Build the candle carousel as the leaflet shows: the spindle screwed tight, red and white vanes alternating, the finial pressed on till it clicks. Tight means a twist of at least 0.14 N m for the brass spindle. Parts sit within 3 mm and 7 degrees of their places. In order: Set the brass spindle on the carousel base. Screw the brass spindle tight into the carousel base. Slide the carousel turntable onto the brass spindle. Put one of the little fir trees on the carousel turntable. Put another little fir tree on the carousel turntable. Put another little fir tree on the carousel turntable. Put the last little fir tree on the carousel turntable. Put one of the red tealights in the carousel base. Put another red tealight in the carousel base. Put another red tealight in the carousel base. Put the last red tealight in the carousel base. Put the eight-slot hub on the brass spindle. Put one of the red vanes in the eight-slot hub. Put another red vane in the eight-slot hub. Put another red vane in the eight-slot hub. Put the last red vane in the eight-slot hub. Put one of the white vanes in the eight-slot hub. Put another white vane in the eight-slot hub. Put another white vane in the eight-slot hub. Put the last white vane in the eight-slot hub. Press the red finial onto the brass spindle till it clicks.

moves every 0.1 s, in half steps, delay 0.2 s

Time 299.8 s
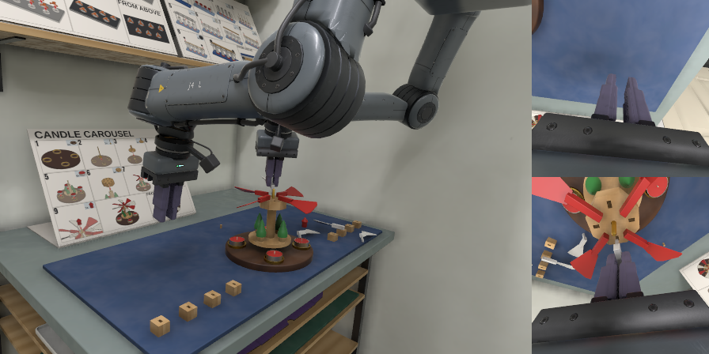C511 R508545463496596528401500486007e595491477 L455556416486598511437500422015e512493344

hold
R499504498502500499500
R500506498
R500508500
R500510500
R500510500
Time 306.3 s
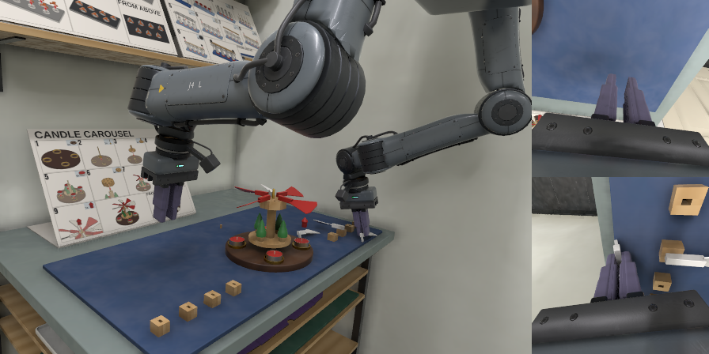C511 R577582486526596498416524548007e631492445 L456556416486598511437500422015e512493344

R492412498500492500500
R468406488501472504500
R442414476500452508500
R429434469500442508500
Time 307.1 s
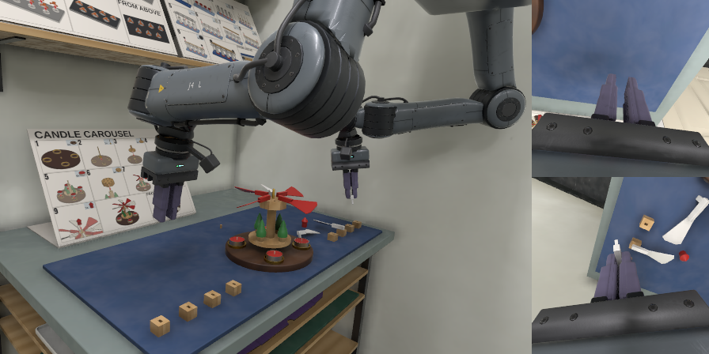C511 R562553480516598510401516506007e640488468 L455556416486598511437500422015e512493344

R418472464502434511500
R420472464499436512500
R421470462499436512500
R421470462501434513500
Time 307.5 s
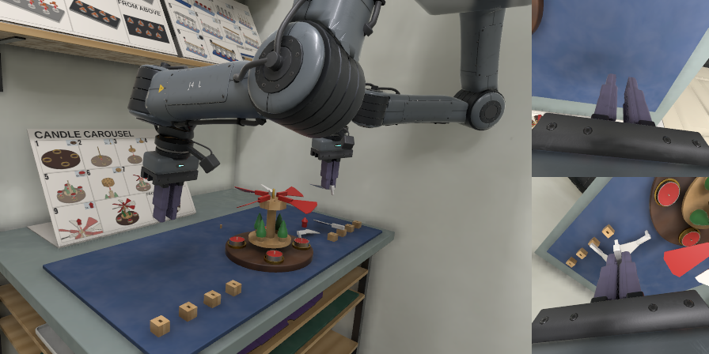C511 R543546473502599516410508457007e632490473 L455556416486598511437500422015e512493344

R421470462502434511500
R421470462502436511500
R421470460499436512500
R421474460499436512500
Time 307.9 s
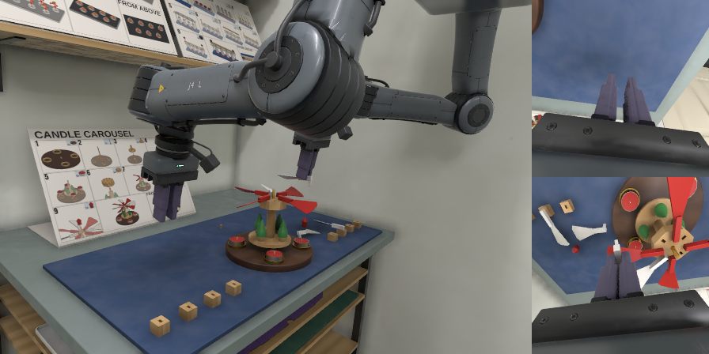C511 R526540464486598513442502418007e623493469 L456556416486598511437500422015e512493344

R423482459502436511500
R430506465502442511500
R445534470502452509500
R469550482501472506500
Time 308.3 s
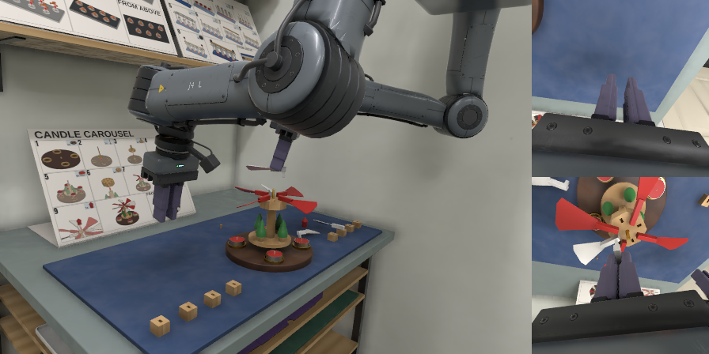C511 R508534456474596503488499401007e612496456 L455556416486598511437500422015e512493344

R487550495499490504500
R498532500500498500500
hold
R501502502500500500500
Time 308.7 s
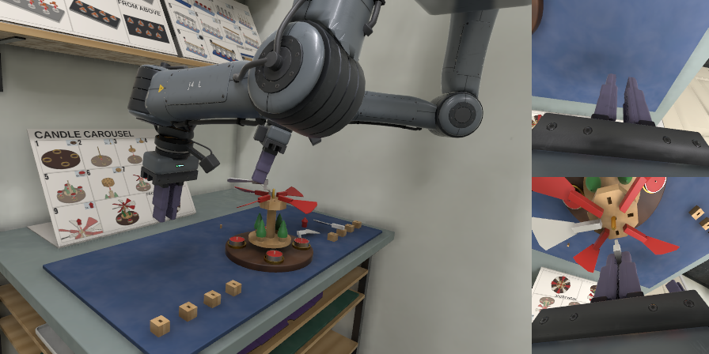C511 R499543452469595496512500401007e607496450 L455556416486598511437500422015e512493344

hold
R500500500
hold
R498504500498500501500
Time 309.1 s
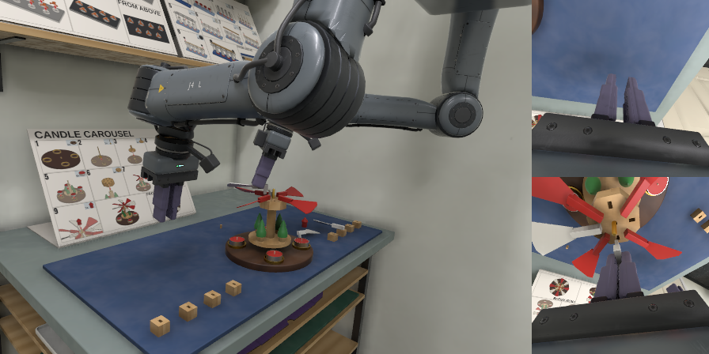C511 R500545452469595496513500401007e607496451 L455556416486598511437500422015e512493344

R499510498495498503500
R501512496
R500510500498500501500
R500510502
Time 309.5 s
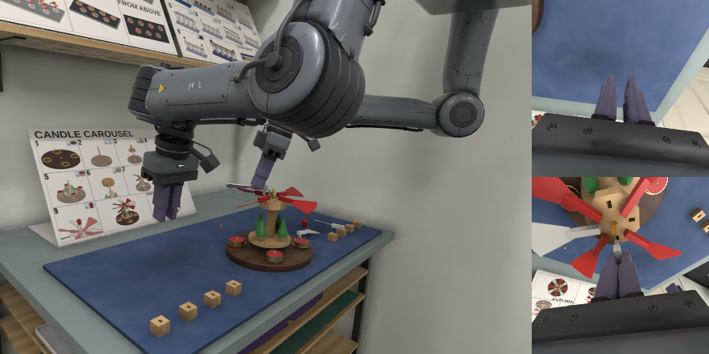C511 R499546451468595494513498401007e607496449 L455556416486598511437500422015e512493344

R500510500
R500512500
R500512500
R500510500
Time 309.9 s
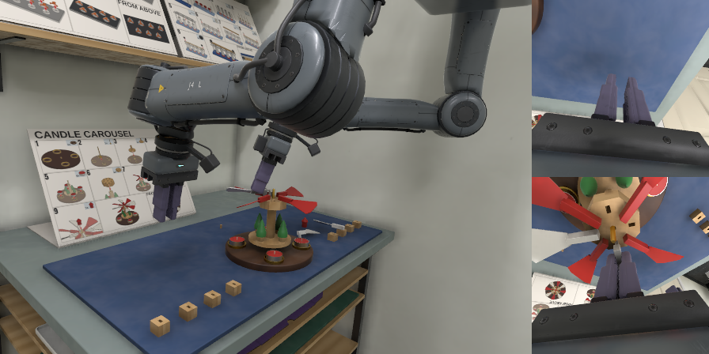C511 R499548451468594493513497401007e607496448 L455556416486598511437500422015e512493344

R500510500
hold
hold
hold
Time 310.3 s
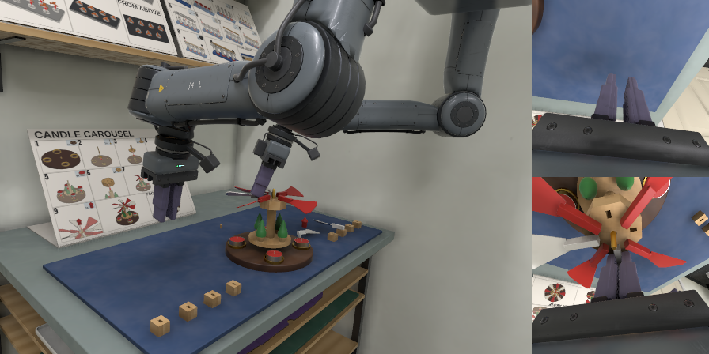C511 R499550451468594493513497401007e607496449 L455556416486598511437500422015e512493344

R499502504500516500500
R499498512500534500500
R500498516500546500500
R502500519500554500500
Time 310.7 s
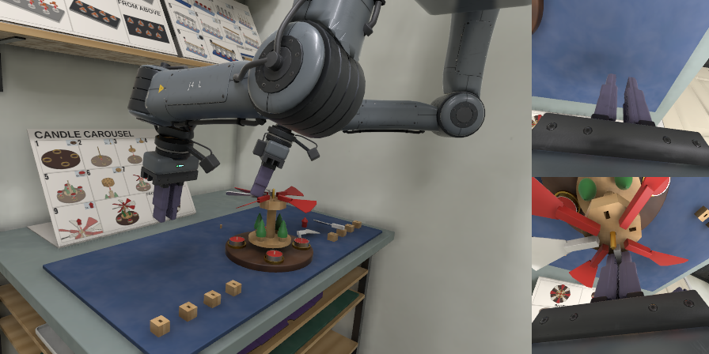C511 R499550452468595496505497400007e607496450 L455556416486598511437500422015e512493344

R504500519502556500500
R507500520502556500500
R510500519500556500500
R510500517500556500500
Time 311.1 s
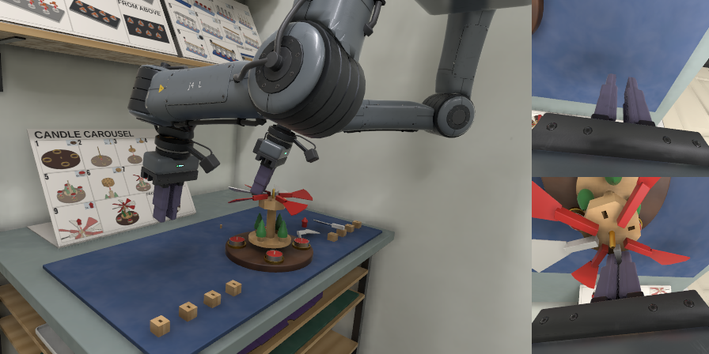C511 R500550456468594510465498406007e607496459 L455556416486598511437500422015e512493344

R511500515500556500500
R513500515500556500500
R515500514500556498500
R516500512500556498500
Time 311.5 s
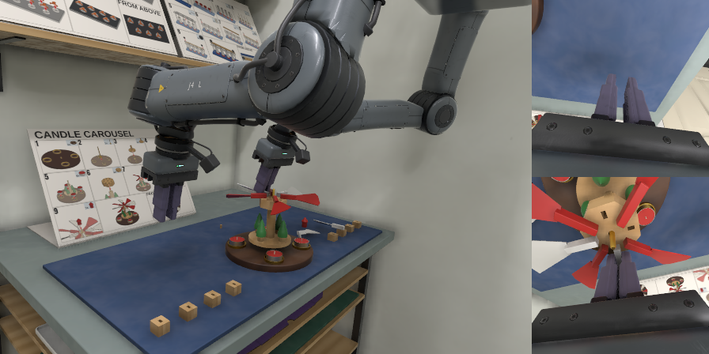C511 R502550460475594522428497430007e602494468 L455556416486598511437500422015e512493344

R517500508500556500500
R519500507500554500500
R515502506500544500500
R512502503498532500500
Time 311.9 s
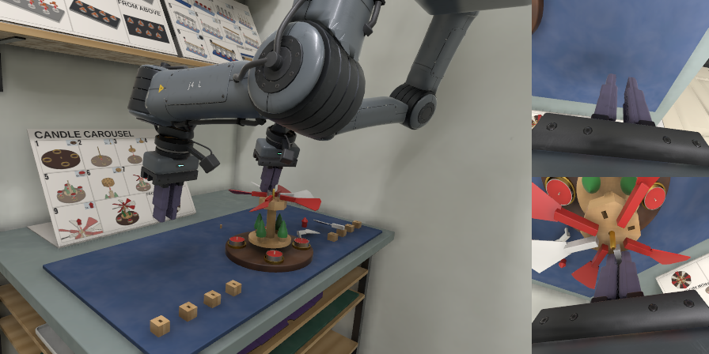C511 R506550462486594531406497467007e593492475 L455556416486598511437500422015e512493344

R506502499498518500500
R502502500500506498510
R500502498500500498506
R500502498500500500500
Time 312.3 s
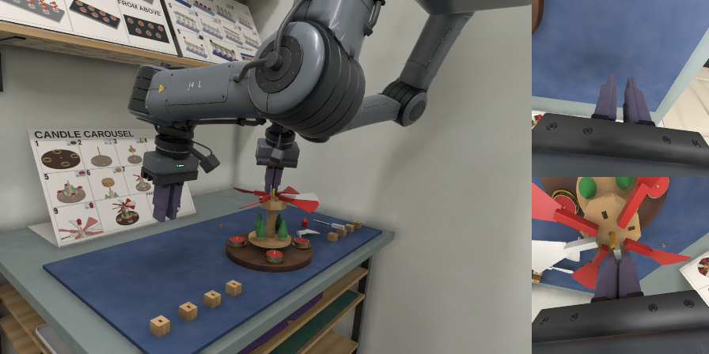C511 R508550463493594532401497488007e588490477 L455556416486598511437500422015e512493344

hold
hold
R500500500
hold
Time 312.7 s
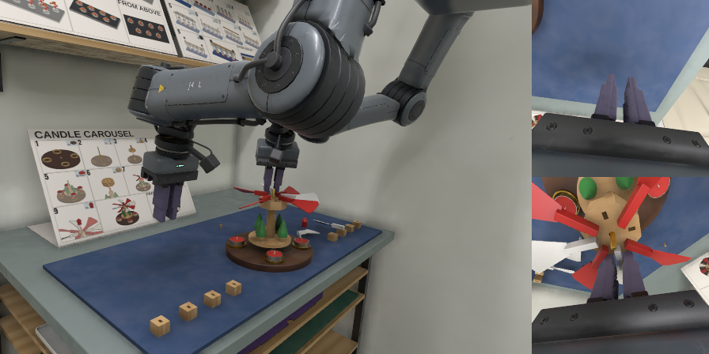C511 R508551463494594532401497488013e587490477 L455556416486598511437500422015e512493344

hold
hold
R498476500
R503456503500496500509
R532460522500486500500
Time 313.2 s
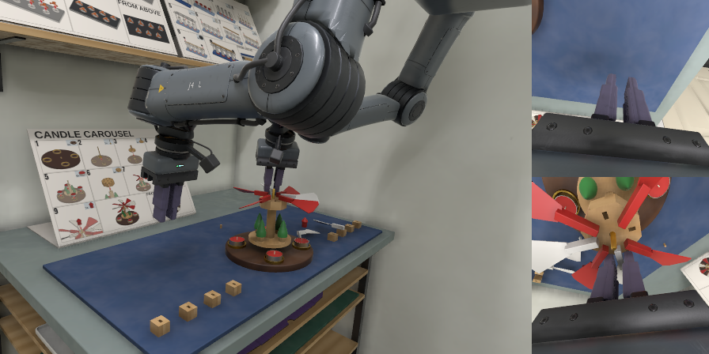C511 R508550463494594532401497488013e587490477 L455556416486598511437500422015e512493344

R563476538499474498500
R583500549499466496500
R588520552499462498500
R581526546497464497500
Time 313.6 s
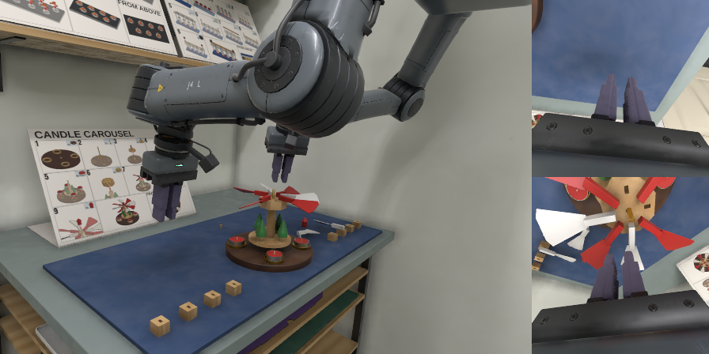C511 R515542467490595531403498477015e593487489 L455556416486598511437500422015e512493344

R572522542499468498500
R566520541500470500500
R568522543500472500500
R570524542500472498500
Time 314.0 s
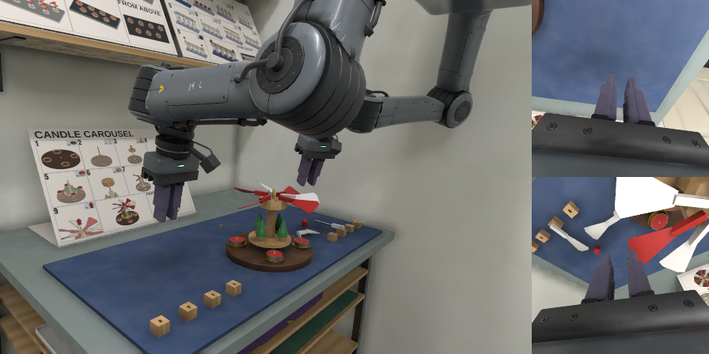C511 R533547477485596525412499452022e623490481 L456556416486598511437500422015e512493344

R568528543500470498500
R569536547500470498500
R568548541500472498500
R553560529500480498500
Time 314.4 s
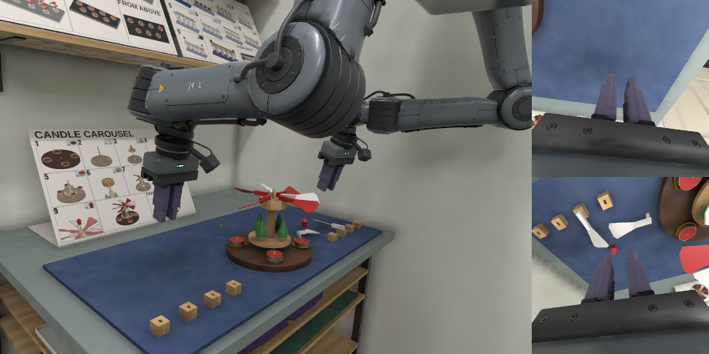C511 R548552487480596521426499433022e643488448 L456556416486598511437500422015e512493344

R533566518500488500500
R514560512500494500500
R503542505500498500500
R500520502
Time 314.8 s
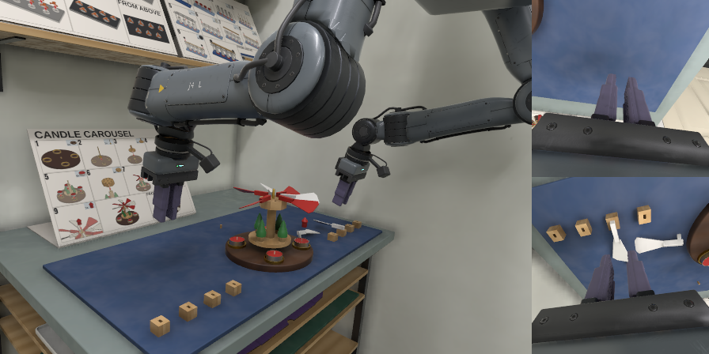C511 R559564493478596517438500422022e640486430 L455556416486598511437500422015e512493344

hold
hold
R495524505
R490548508
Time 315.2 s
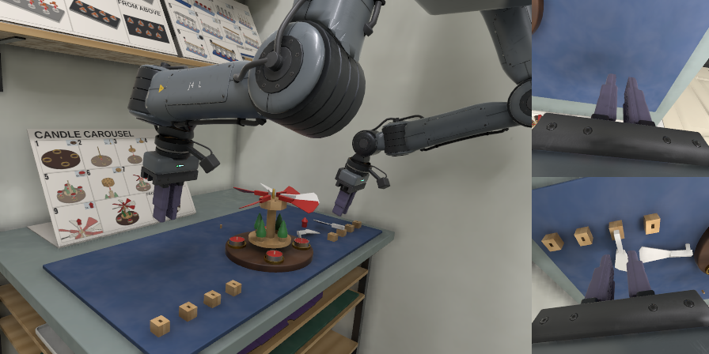C511 R560570494478596517438500421022e639487431 L455556416486598511437500422015e512493344

R488546507
R493532504
R498518501
hold
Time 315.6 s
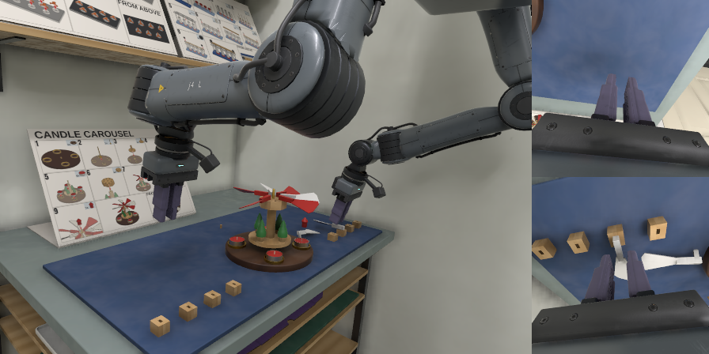C511 R558578495478596517438500421022e635489434 L455556416486598511437500422015e512493344

hold
R500498500500500500478
hold
hold
hold
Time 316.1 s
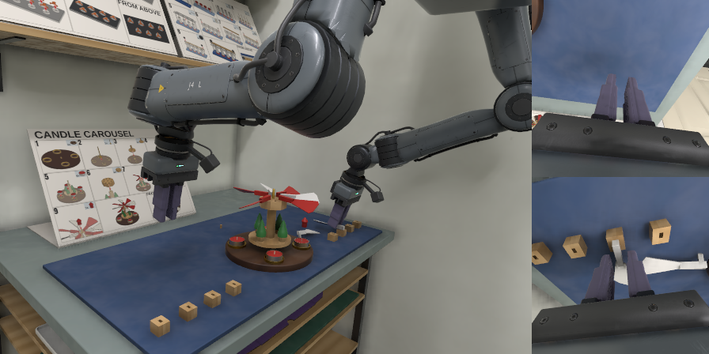C511 R558580495478596517438500421022e634490435 L455556416486598511437500422015e512493344

hold
hold
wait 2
R500486500
R500468500
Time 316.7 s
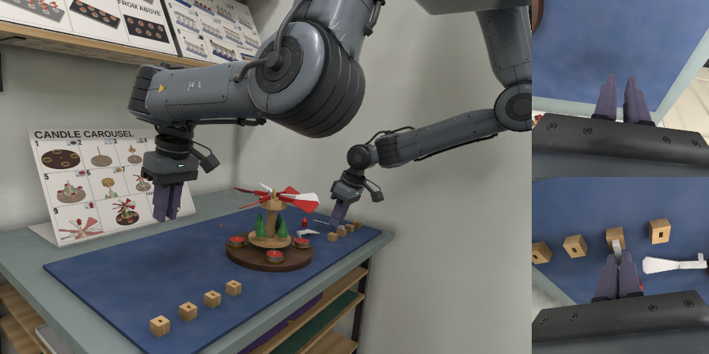C511 R558580496478596517438500421007e634490435 L455556416486598511437500422015e512493344

R500446500
R498432500
R486416490500494500500
R468406478500488500500
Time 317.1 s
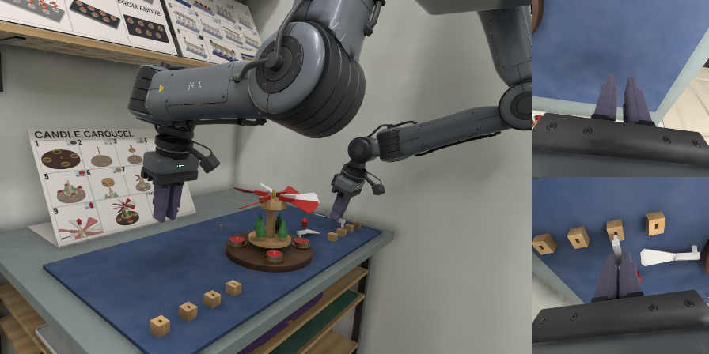C511 R558573496478596517438500421007e636488433 L455556416486598511437500422015e512493344

R446414460500480500500
R427432445500472502500
R415448436500468502500
R409456433500466502500
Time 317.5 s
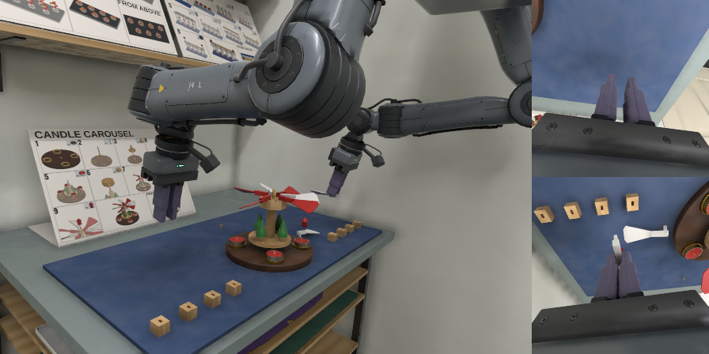C511 R551554490477596515446500416007e639488434 L456556416486598511437500422015e512493344

R407460432500466502500
R408462430500466502500
R410462429500466502500
R410462431500464502500
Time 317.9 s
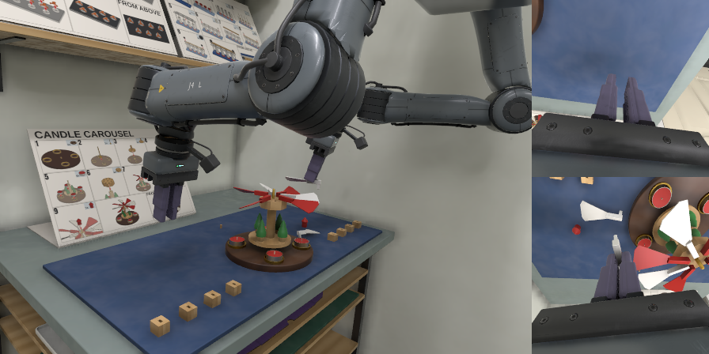C511 R531543476472596509469500405007e634492447 L455556416486598511437500422015e512493344

R408464430500464502500
R412472431500466502500
R427504443500472502500
R444536458500480502500
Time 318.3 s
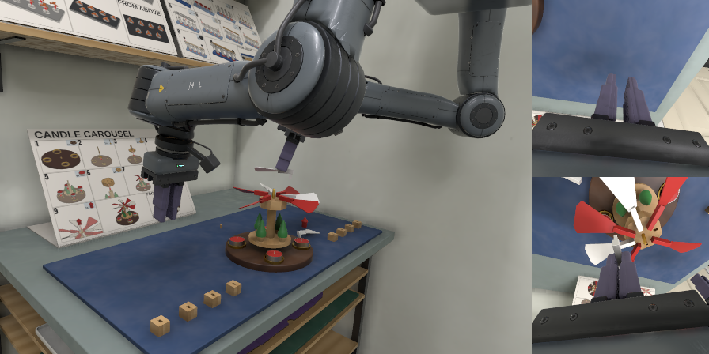C511 R511535461470595501495500400007e616495451 L455556416486598511437500422015e512493344

R469550476500488502500
R490550491
R500532498
R502510500500500500500
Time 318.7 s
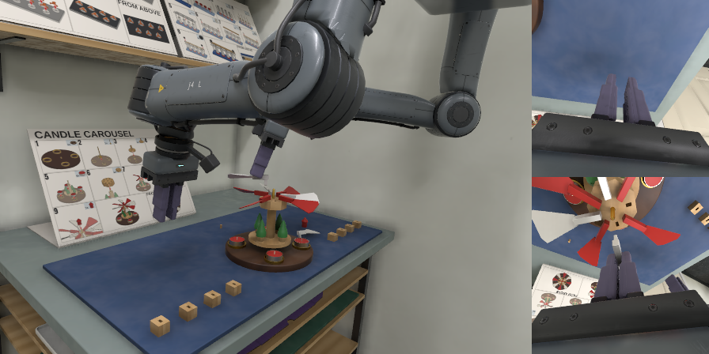C511 R498540451469595497512500401007e605496450 L455556416486598511437500422015e512493344

hold
hold
R502502499498496500500
R503506497498488501500
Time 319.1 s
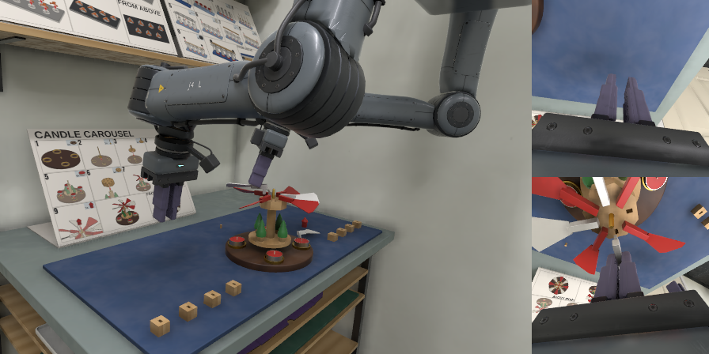C511 R498544451469595496512500401007e605496450 L455556416486598511437500422015e512493344

R501510494498486501500
R500512498
R500512500
R500510502
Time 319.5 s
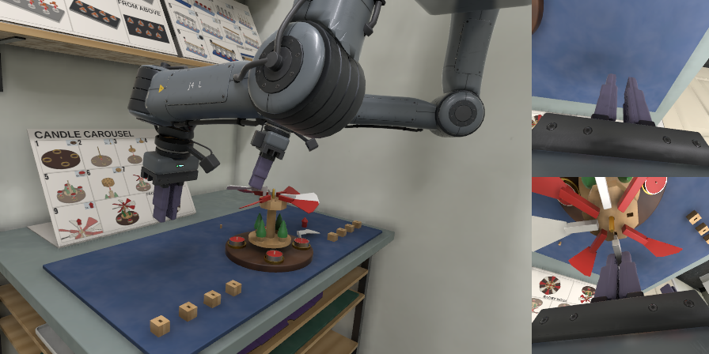C511 R498546450469595492519499402007e605496447 L455556416486598511437500422015e512493344

R500510502
R500510502500504500500
R501512502500506500500
R501512502500506500500
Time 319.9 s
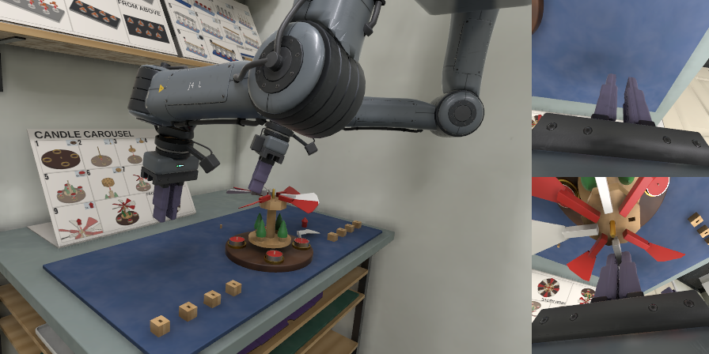C511 R498548451469595493519499402007e605496447 L455556416486598511437500422015e512493344

R500508502500506500500
hold
hold
R502502500500500500510
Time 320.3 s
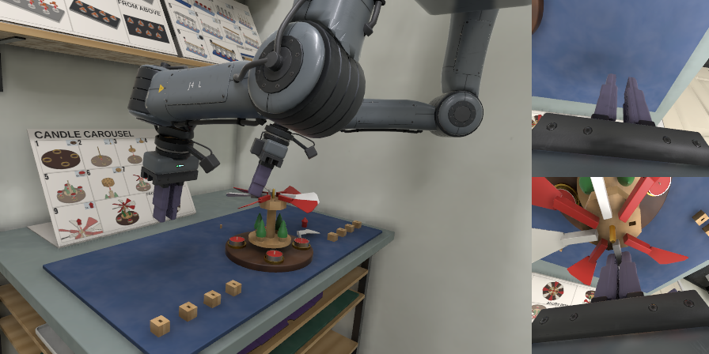C511 R498550451469595494515499401007e605496448 L455556416486598511437500422015e512493344

R500502500500500500506
hold
hold
R500500500
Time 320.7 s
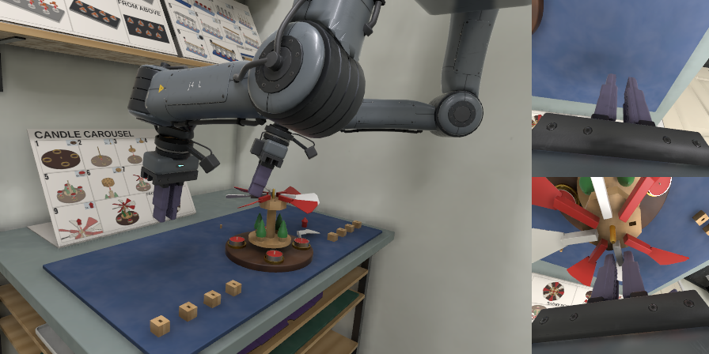C511 R498550451469595494515498401012e605496448 L455556416486598511437500422015e512493344

hold
hold
hold
R507482504506500499509
R515464506516500500500
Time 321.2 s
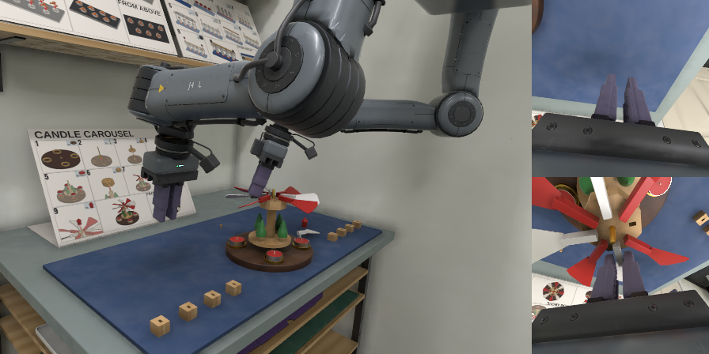C511 R498550451469595494515499401013e605496448 L455556416486598511437500422015e512493344

R527462509529500499500
R538470511540500497500
R554474523547498495500
R570472542550494487500e447440654
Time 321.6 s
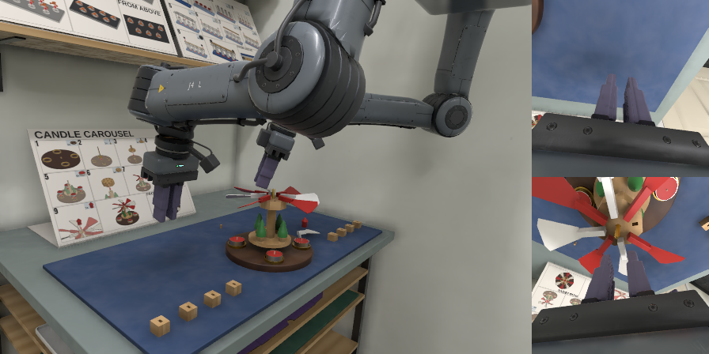C511 R503543452470595510515515402022e608495463 L455556416486598511437500422015e512493344

R572476561542486479500e483458588
R560490574516476469500e557502503
R547506577493472461500
R535520570478472462500
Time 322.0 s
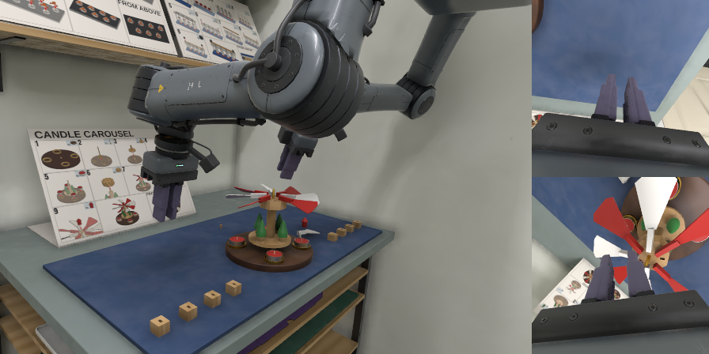C511 R517538463477590538526543413022e601485495 L455556416486598511437500422015e512493344

R520526562471474466500e537542365
R517540556467474467500
R518554552463472466500
R519568540458468467500
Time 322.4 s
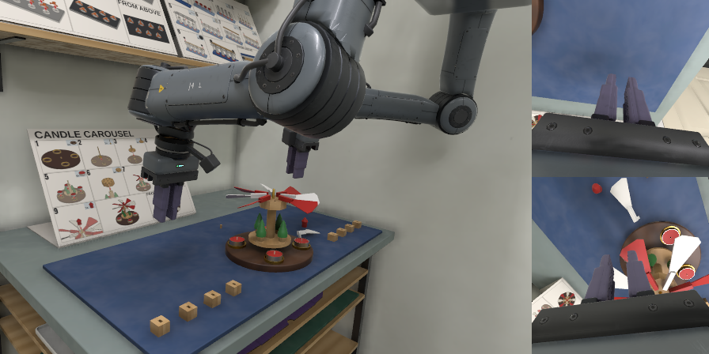C511 R524542478498598518552516416022e616493472 L455556416486598511437500422015e512493344

R516578527458466469500
R511584513461468474500
R509582504464470479500
R507572498469476484500
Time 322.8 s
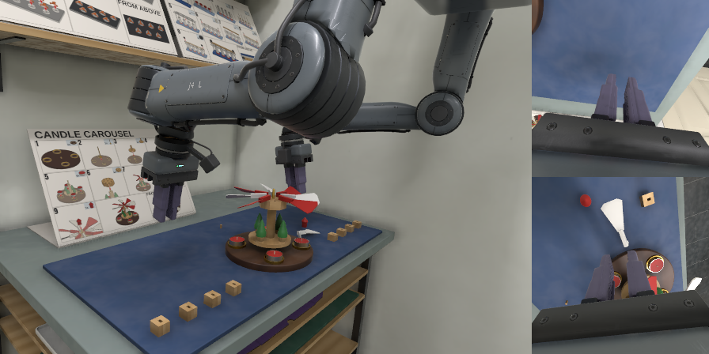C511 R528558486521597488570477433022e601496455 L455556416486598511437500422015e512493344

R503556495478482489500
R501532496487490495500
R500510498496496499500
hold
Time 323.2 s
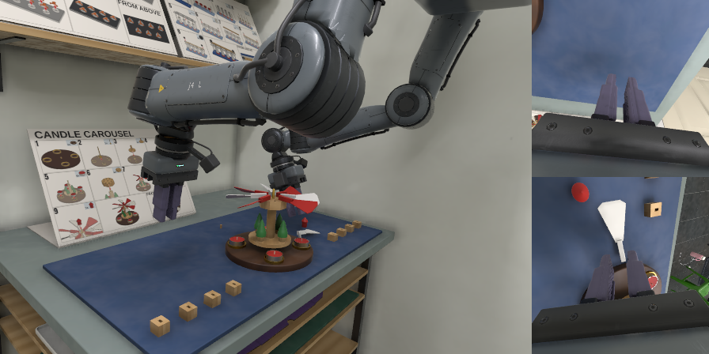C511 R529572485535590473576456452022e586493459 L455556416486598511437500422015e512493344

hold
R510522494498500500500
R518544486496498499500
R520544484
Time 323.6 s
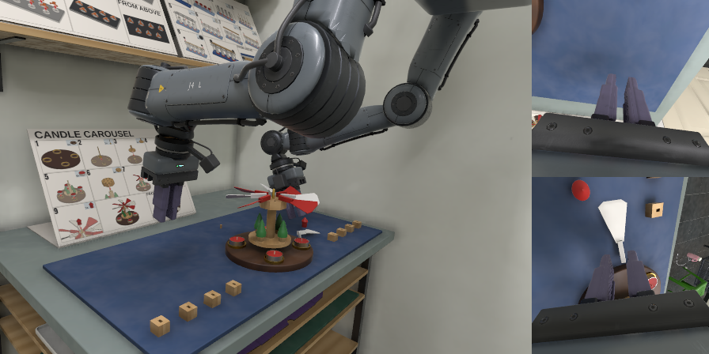C511 R529573485535590473577456453022e585492460 L455556416486598511437500422015e512493344

R513532489
R507518496
R500506498500500500500
hold
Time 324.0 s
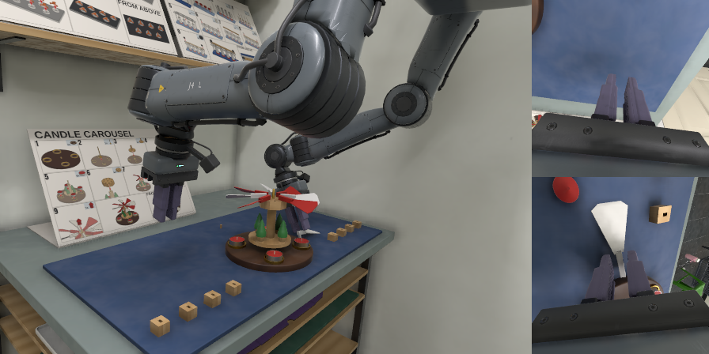C511 R533582482536589471577455455022e585492460 L455556416486598511437500422015e512493344

R498498500500500500478
R500500500
hold
hold
hold
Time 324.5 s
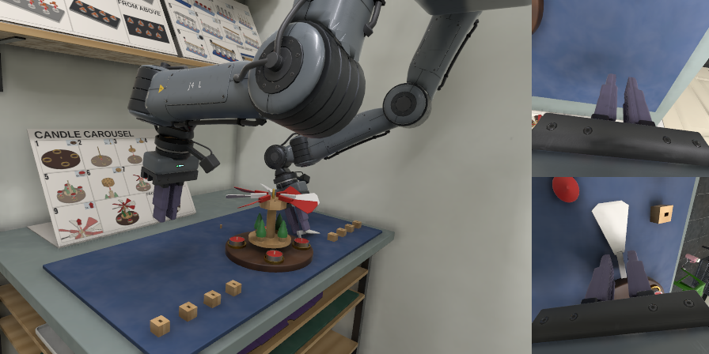C511 R533582482536589471577455455022e585492461 L455556416486598511437500422015e512493344

hold
hold
hold
R506488508502502499500
